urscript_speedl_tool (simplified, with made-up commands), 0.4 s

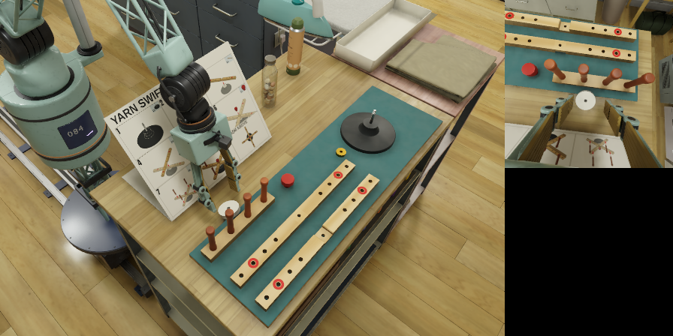R -86 899 613, 18 97 -18, -68 -1 -74, 80. Base. Camera 995, 0 79 62, 100 0 0

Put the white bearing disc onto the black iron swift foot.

speedl(in_tool([-0.005, -0.010, 0.044, 0.00, 0.02, -0.02]), a=5)
rq_move(140)
set_base([0.000, 0.000, 0.000])
